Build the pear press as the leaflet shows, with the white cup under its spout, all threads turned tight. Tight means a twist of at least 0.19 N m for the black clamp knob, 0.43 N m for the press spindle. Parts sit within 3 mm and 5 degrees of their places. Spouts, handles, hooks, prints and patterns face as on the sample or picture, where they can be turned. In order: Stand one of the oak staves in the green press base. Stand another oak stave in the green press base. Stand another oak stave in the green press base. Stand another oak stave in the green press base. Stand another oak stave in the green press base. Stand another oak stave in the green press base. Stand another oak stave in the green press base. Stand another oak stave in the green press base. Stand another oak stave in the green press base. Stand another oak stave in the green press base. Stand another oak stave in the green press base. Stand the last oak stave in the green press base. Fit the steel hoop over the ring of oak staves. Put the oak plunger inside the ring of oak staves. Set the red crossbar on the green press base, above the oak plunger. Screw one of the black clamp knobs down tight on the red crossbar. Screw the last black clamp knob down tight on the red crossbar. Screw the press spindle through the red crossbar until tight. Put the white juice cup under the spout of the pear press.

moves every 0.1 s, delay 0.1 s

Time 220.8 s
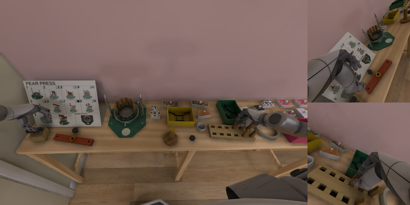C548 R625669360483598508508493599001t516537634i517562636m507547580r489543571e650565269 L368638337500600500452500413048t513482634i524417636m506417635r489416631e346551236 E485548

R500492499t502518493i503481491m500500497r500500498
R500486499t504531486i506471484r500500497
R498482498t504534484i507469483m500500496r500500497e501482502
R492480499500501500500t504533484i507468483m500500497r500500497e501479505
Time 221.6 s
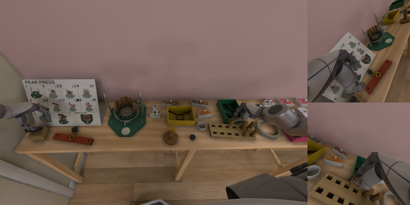C548 R612657361483598509512493599000t517539634i517560635m507547573r489544564e649549277 L368636337500600500452500413048t513482634i524417636m506417635r489416631e346550236 E485548

R443490499500508500500t504532485m500500497r500501497
R442490498500508500500t504532485m500500497
R442489498500508500500t504532485m500500497r500501498
R442489499500508500500t504532485m500501498e489530525
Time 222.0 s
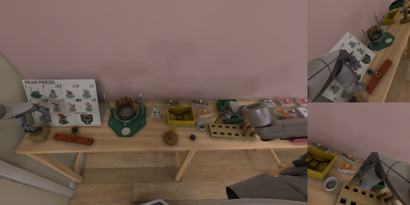C548 R589653361484598511524493597000t517539634i517560635m507547569r489545561e646554285 L368636337500600500452500413048t513482634i524417636m506417635r489416631e346550235 E485548

R442489499500509499500t504532485m500501498r500502499e485538528
R442489500500510499500t504532485e480544531
R442490500500511500500t504532485e474549534
R442489501500511500500t504532485e466549538
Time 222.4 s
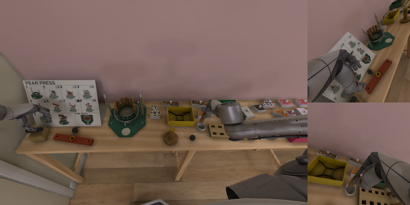C548 R568651361486598512535493594000t517539634i517560635m507548568r489547560e642567293 L368637337500600500452500412048t513482634i524417636m506417635r489416631e346551236 E485548

R442490501500511500500t504532485e458550540
R442491502500511500500t504532485e451548540
R442493502500511500500t504532485e444539543
R442493504500511499500t504532485e438534542
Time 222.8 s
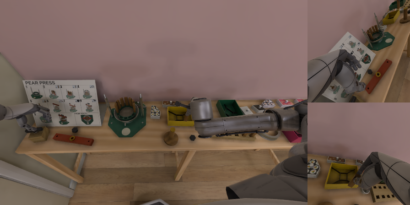C548 R544647362487598514549494587000t517539634i517560635m507548568r489547560e626586308 L368637337500600500452500413048t513482634i524417636m506417635r489416631e346551235 E485548

R442494505501511499500t504532485e434531537
R442496505500511500500t504532485e431529531
R443498506500511500500t504532485e430521528
R443498507500511500500t504532485e431494537
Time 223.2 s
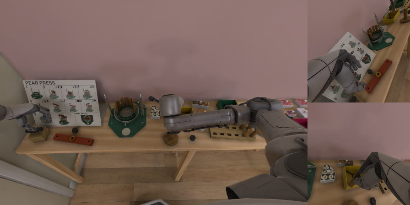C548 R518645364491598516563494577000t517539634i517560635m507548568r489547560e594601326 L368637336500600500452500413048t513482634i524417636m506417635r489416631e347551235 E485548

R443498508500510500500t503532485e431469543
R444498509501510500500t503532485e431462539
R444498508500510500500t503532485e431472526
R444498507500510500500t503532485e431482515
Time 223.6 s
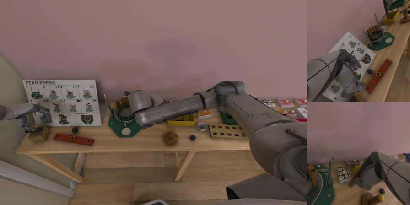C548 R497645368494598518573492568000t517539634i517560635m507548568r489547560e573592338 L368637336500600500452500413048t513482634i524417636m506417635r489416631e347551235 E485548

R444498507500509501500t503532485e432488506
R444498508500508501500t503532485e434495498
R443498508500508501500t503532485e434497492
R444499508500507501500t503532485e433497487
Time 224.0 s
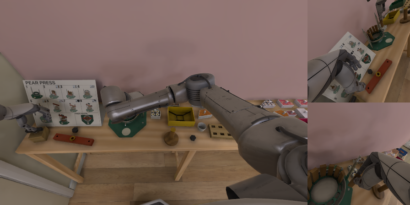C548 R471645372497598518582492557000t517539634i517560635m507548568r489547560e538587340 L368637336500600500452500413048t513482634i524417636m506417635r489416631e347551235 E485548

R445499508500506501500t503532485e434494483
R449499508500505501500t503532485e437492479
R461502505501504501500t503532485e448495479
R474506503501502501500t503532485
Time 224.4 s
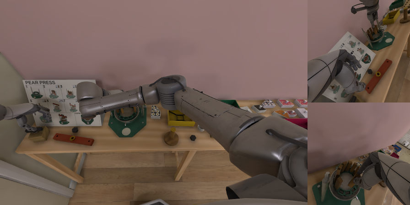C549 R452645374498598518586493550000t517539634i517560635m507548568r489547560e519584335 L369637336500600500452500412048t513482634i524417636m506417635r489416631e347550235 E485548

R489510502t503532485
R498510501t503532485
R503508500t503532485
R503504499t503532485
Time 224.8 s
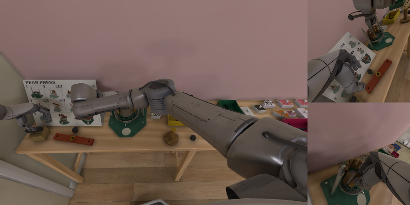C548 R446649375498598518587493549000t517539634i517560635m507548568r489547560e509585329 L369637336500600500452500413048t513482634i524417636m506417635r489416631e347550235 E485548

R502502499t503532485
R501500499t503532485
Rt503532485
Rt503532485
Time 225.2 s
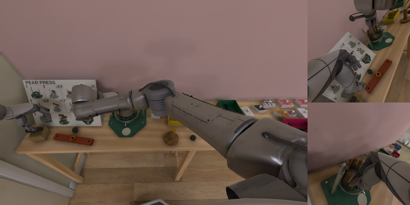C548 R446650375498598519587493549000t517539634i517560635m507548568r489547560e509586329 L369637336500600500452500413048t513482634i524417636m506417635r489416631e347550235 E485548

Rt503532485
Rt503532485
R503499499t503532485
R504499499t503532485
Rt503532485
Rt503532485
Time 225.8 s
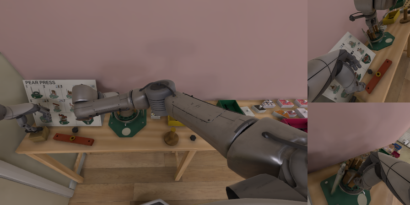C548 R447650375498598519587493549000t517539634i517560635m507548568r489547560e510586330 L369637336500600500452500413048t513482634i524417636m506417635r489416631e347550235 E485548

Rt503532485
Rt503532485
Rt503532485
Rt503532485
Rt503532485
Rt503532485
Rt503532485
Rt503532485
Rt503532485
Rt503532485
R501501499t503532485
R500503499t503532485
R500505499t503532485
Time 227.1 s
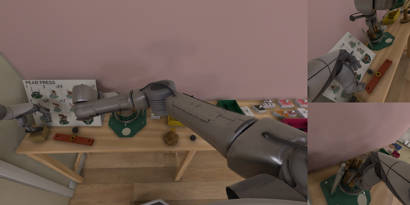C548 R447650375498598518587493549000t517539634i517560635m507548568r489547560e510586329 L369637336500600500452500413048t513482634i524417636m506417635r489416631e347550235 E485548

R501505499t503532485
R502505498500499501500t503532485
R502504498t503532485
R502504499t503532485
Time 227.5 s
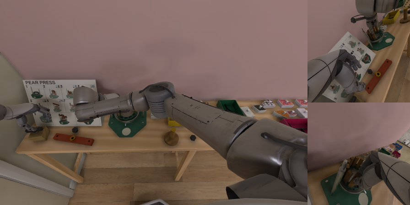C548 R447653375497598518586493550000t517539634i517560635m507548568r489547560e510587329 L369637336500600500452500413048t513482634i524417636m506417635r489416631e347550235 E485548

R501505499t503532485
R501505499t503532485
R502504499t503532485
Rt503532485
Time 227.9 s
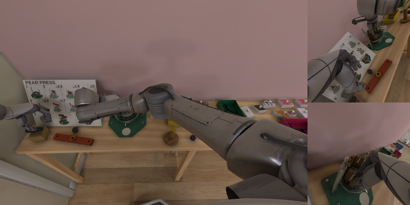C548 R446655376497598518586493550000t517539634i517560635m507548568r489547560e509588328 L369637336500600500452500413048t513482634i524417636m506417635r489416631e347550235 E485548

Rt503532485
Rt503532485
Rt503532485
Rt501520492i504479491
Rt500504499i501496499
R501498499t500499500i500501500
hold
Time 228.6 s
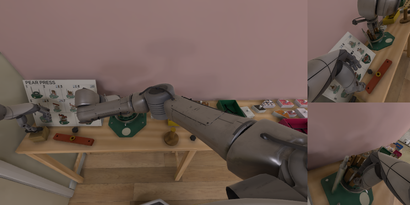C548 R447656376497598518586493550001t516538634i517561636m507548568r489547560e509589328 L369637336500600500452500413048t513482634i524417636m506417635r489416631e347550235 E485548

Rt500500499
Rt500500499i500500499
R502496498t499497500i499504500
R502490498t499493500i499509499m500500502r500498504
R504483499t498490501i499512500m500499508r500499505
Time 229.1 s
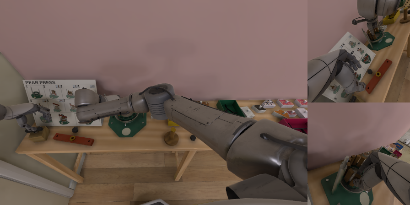C548 R446655375497598518586494550004t516535633i517563635m507548568r489547560e509588328 L369637336500600500452500413048t513482634i524417636m506417635r489416631e347550235 E485548

R510478498500499500500t499493500m500499506r500499506e510489511
R522478496499498499500m500497506r500499506e523490517
R538486494499496499500m500498504e541497521
R551495493499495499500r500498504e553505520
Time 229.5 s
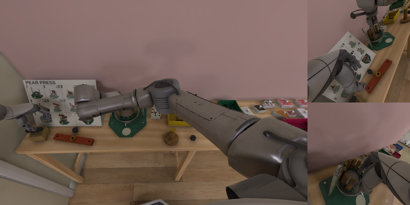C548 R452647374497598518585493552018t515527634i516575635m507546576r489545568e520586335 L369637336500600500452500413048t513482634i524417636m506417635r489416631e348551235 E485548

R559501492499494499500i500499500m499501502r500499502e559506518
R560503490499494499500i500499500
R560504490499493498500m500501502
R560504490499493498500m500501502e559500506
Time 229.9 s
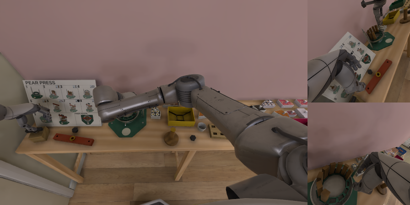C549 R474647371496598517580493559018t515526634i516575635m507546578r489543571e545588341 L369637336500600500452500413048t513482634i524417636m506417635r489416631e347551235 E485548

R560504490498492498500e559496504
R560504491498492498500e559494500
R560505491498491498500e559492497
R560504491499491498500e559488494
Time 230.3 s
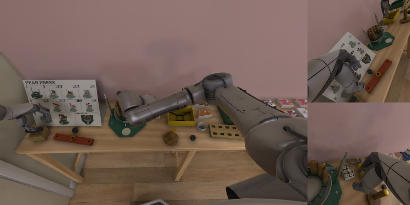C548 R498649368496599515573492568018t515526634i516575635m507546580r489543571e571586341 L368637336500600500452500413048t513482634i524417636m506417635r489416631e347551235 E485548

R560504490499491498500e559487490
R559503490499491498500e558484487
R559504490499490498500e558482483
R559504491499490498500e557480479
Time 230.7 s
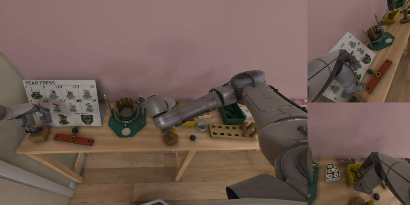C548 R518651364497599514564491576018t515526634i516575635m507547580r489543571e589581338 L368637336500600500452500413048t513482634i524417636m506417635r489416631e347551235 E485548

R559503491499490498500e555478475
R559503491498491498500e553476472
R559504490498490499500e551473468
R559504491499490499500e548471465
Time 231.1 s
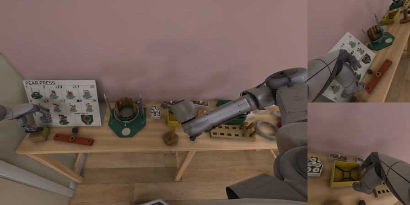C548 R545652361498599512551491586018t515526634i516575635m507547580r489543571e617570324 L368637336500600500452500413048t513482634i524417636m506417635r489416631e346551235 E485548

R559504490499490499500
R559503491499491499500
R558503490499491498500
R558503491500491498500
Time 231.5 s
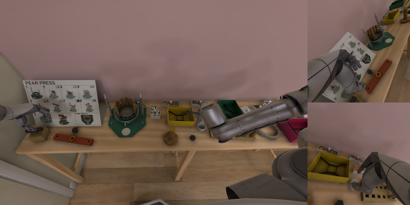C548 R568654357498600510538492592018t515526634i516575635m507547580r489543571e634558308 L368637337500600500452500413048t513482634i524417636m506417635r489416631e346551235 E485548

R558504491499491499500e524468463
R558504491499491499500e520468465
R558503490499492499500e515473467
R558503490500492499500e512475470
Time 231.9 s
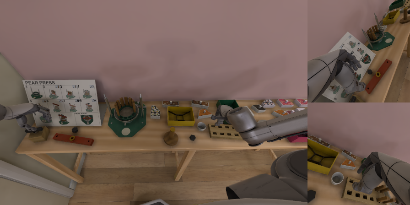C548 R592656354499600508526492596018t515526634i516575635m507547580r489543571e643545293 L368637337500600500452500413048t513482634i524417636m506417635r489416631e346551235 E485548

R558503490500493500500
R558503490499493500500
R557503491499493499500
R555504491499494499500
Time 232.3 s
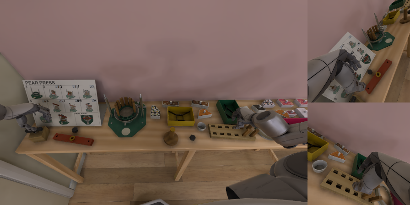C548 R616657350500600508515492599018t515526634i516575635m507547580r489543571e645537283 L368637337500600500452500413048t513482634i524417636m506417635r489416631e346551236 E485548

R548504492499496499500
R538505493499497499500
R521507496500498500500
R510508497
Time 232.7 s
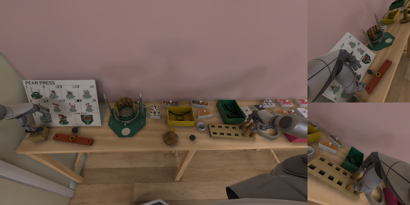C548 R632659348501600507510493599018t515526634i516575635m507547580r489543571e646535281 L368637337500600500452500413048t513482634i524417636m506417635r489416631e346551236 E485548

R503505499500499500500e502508499
R501502499
hold
hold
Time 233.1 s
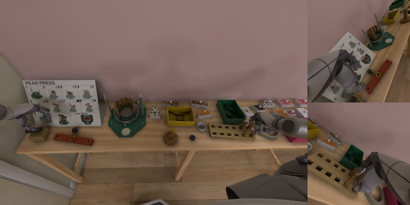C548 R635662347500600506508494599018t515526634i516575635m507547580r489543571e646538280 L368637337500600500452500413048t513482634i524417636m506417635r489416631e346551236 E485548

hold
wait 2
R499499499
R497499499
hold
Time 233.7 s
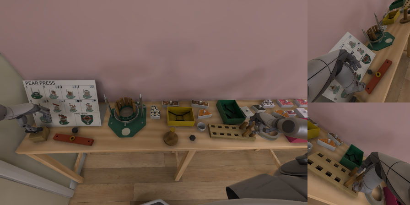C548 R635662347500600507508493599018t515526634i516575635m507547580r489543571e646538280 L368637337500600500452500413048t513482634i524417636m506417635r489416631e346551236 E485548

hold
hold
R500502498t500502500i500498500
R500506498t501503500i500496500
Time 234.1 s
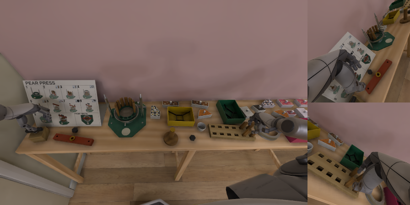C548 R634663347500600507508493599018t515527634i516575635m507547580r489543571e647538281 L368637337500600500452500413048t513482634i524417636m506417635r489416631e346551236 E485548

R499510498
R499513499t501503500i500496500
R500512499t500502501i500496500
R500508499t500502501i500496500
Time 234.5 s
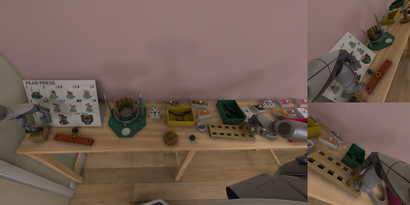C548 R634667347500600507508493599012t515530634i517571635m507547580r489543571e647542282 L368637337500600500452500413048t513482634i524417636m506417635r489416631e346551236 E485548

R500503498t500503500i500496500
R500500498t501505500i500496500
Rt501505500i500495500
Rt501504500i501495500
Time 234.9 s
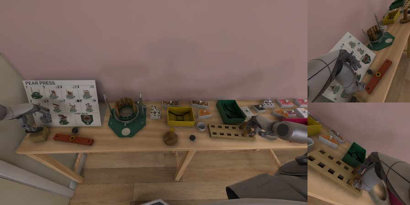C548 R634669347500600507508493599005t516535634i517565635m507547580r489543571e647544282 L368637337500600500452500413048t513482634i524417636m506417635r489416631e346551236 E485548

Rt501504500i501495500
Rt501504500i501495500
Rt501506498i501494498
R500499499t502519493i503481492m500500497r500500498
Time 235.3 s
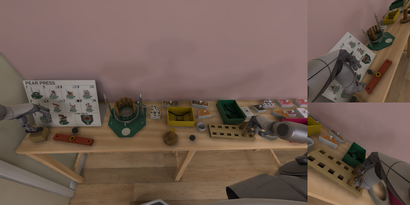C548 R634668347500600507508493599001t516537635i518561636m507547580r489543571e647544282 L368637337500600500452500413048t513482634i524417636m506417635r489416631e346551236 E485548

R500493499t504531486i506470484r500500497
R499486499t504533484i506468482m500500496r500500497
R497481499t504534484m500500497r500500497
R492481500t504533485i507468483m500500497r500500497
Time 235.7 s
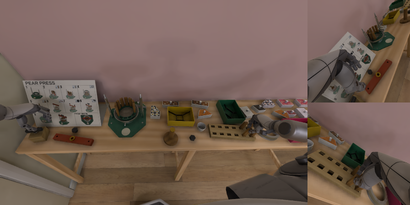C548 R634664347501600507508493599000t517539634i518560635m507547576r489544567e647540281 L368637337500600500452500413048t513482634i524417636m506417635r489416631e346551236 E485548

R478484503501501500500t504533485m500500497r500500497
R462489505t504533484m500500497r500500497
R450493506500502500500t504533484m500500497r500501497
R444494507500503500500t504533484m500500497r500501497
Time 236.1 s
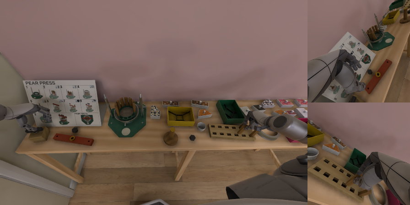C548 R623660349501600507509493599000t517539634i517560635m507547572r489544564e646538281 L368637337500600500452500413048t513482634i524417636m506417635r489416631e346551236 E485548

R441495506500503500500t504533484m500500497
R441494506501503500500t504532485m500501497r500501498e494521521
R441494506500504500500t504532485i507467482e490524527
R441494506500504499500t504532485r499502499e487527531
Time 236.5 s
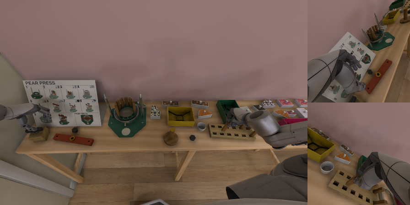C548 R597657352501600507515493599000t517539634i517560635m507548569r489545561e644546290 L368637337500600500452500413048t513482634i524417636m506417635r489416631e346551236 E485548

R441495506500504499500t504533484
R441494507501504500500t504533484
R440494507500505500500t504533485
R441494507500505500500t504532485e471534540
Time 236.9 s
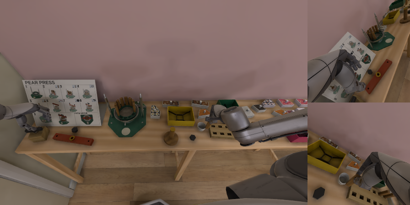C548 R573655355502600507521493597000t517539634i517560635m507548568r488547560e637558303 L368636337500600500452500413048t513482634i524417636m506417635r489416631e346551235 E485548

R441494507500504500500t504533485e464533542
R441494507501504500500t504533484e460530542
R441495507501505500500t504533484
R440494507500505500500t504533485
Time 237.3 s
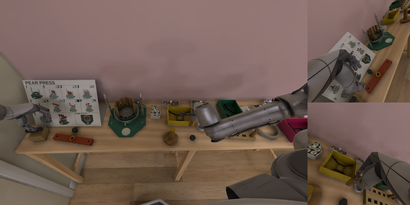C548 R548653358502600507528493596000t517539634i517560635m507548568r488547560e622572319 L368637337500600500452500413048t513482634i524417636m506417635r489416631e346551235 E485548

R441494507500505500500t504533485
R441494507500505500500t504533485e444523533
R442494507501505500500t504533485e442519530
R441494507500504500500t504533485e439516527
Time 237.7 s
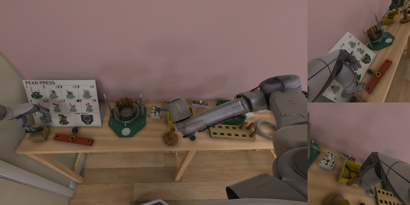C548 R524651361503600507534493594000t517539634i517560635m507548568r488547560e600582332 L368637336500600500452500413048t513482634i524417636m506417635r489416631e346551235 E485548

R442494507500504500500t504533484e439515522
R442493507500505500500t504533484e438512518
R442494506501505500500t503533485e438510514
R442494507501504500500t503533485e438508510
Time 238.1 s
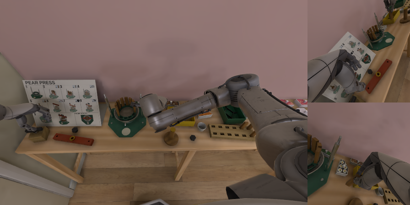C548 R503649364504600506540493591000t517539634i517560635m507548568r488547560e582586338 L368637336500600500452500413048t513482634i524417636m506417635r489416631e347551235 E485548

R443494507500503500500t503533485e439505506
R442494507500503501500t503533485e439502503
R442494507501503501500t503533485e438500500
R443494507501503501500t503533485e438498497
